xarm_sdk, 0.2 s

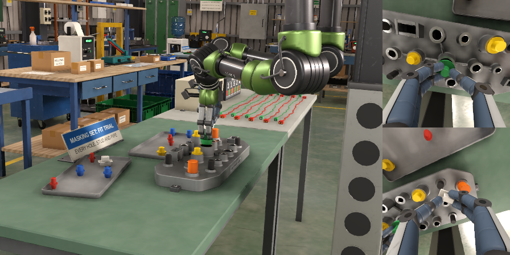R 409 -115 113, 0 -3 -100, -15 -99 3, 13, tips 0 -15 145, 12 13 146, -12 17 146. L 346 29 101, -1 5 -100, 18 -98 -5, 8, tips 0 13 145, 12 -12 146, -12 -11 147. Base. Camera -223 1313 430, 43 -88 -22, -90 -44 3
right.set_servo_cartesian([408.7, -114.9, 112.6, 178.0, -0.3, -8.5])
right.set_gripper_position(86)
right.move_thumb(0.0, -15.0, 144.7)
right.move_index(11.5, 12.6, 145.7)
right.move_middle(-11.5, 17.3, 146.2)
left.set_servo_cartesian([346.1, 29.4, 101.5, -177.4, -0.1, 10.3])
left.set_gripper_position(54)
left.move_thumb(0.0, 13.2, 144.6)
left.move_index(11.5, -12.4, 145.9)
left.move_middle(-11.5, -11.5, 146.6)
base.move(0.0, 0.0, 0.0)

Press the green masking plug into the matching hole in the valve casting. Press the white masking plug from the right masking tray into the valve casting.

right.set_servo_cartesian([382.8, -133.7, 114.0, 178.0, -0.2, 4.5])
right.set_gripper_position(0)
right.move_thumb(0.0, -11.1, 143.5)
right.move_index(11.5, 11.8, 145.4)
right.move_middle(-11.5, 11.8, 144.4)
left.set_servo_cartesian([345.9, 29.6, 101.6, -177.4, -0.1, 10.3])
left.set_gripper_position(0)
left.move_thumb(0.0, 6.8, 142.4)
left.move_index(11.5, -6.4, 143.8)
left.move_middle(-11.5, -6.5, 145.0)
base.move(-0.2, 0.0, 0.0)
